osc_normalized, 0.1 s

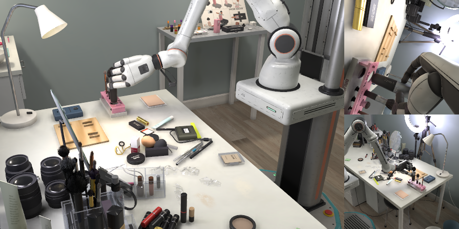R 613 -382 880, 53 -77 -35, 82 57 0, 14, tips 24 42 155, 25 91 156, 9 64 88, -15 61 79, -31 60 72. Base. Camera 1092 983 1423, -44 -78 -44, -87 49 0

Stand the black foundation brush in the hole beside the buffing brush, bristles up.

[0.001, 0.000, -0.039, 0.000, 0.000, 0.000, 1.00, 0.000, 0.000, 0.000, 0.000, 0.000, 0.000, 0.000, 0.000, 0.000, 0.000, 0.000, 0.000, 0.000, 0.000, 0.000, 0.000, 0.000, 0.000]
